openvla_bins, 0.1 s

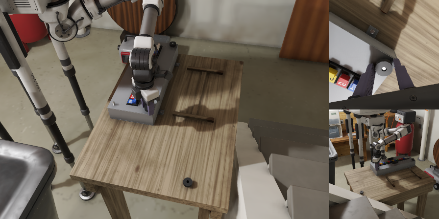R -61 -6 1056, 4 67 74, 52 62 -59, 36. Base. Camera 856, -4 -67 -74

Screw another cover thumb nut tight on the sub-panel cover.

128 128 128 129 157 160 54 128 128 128
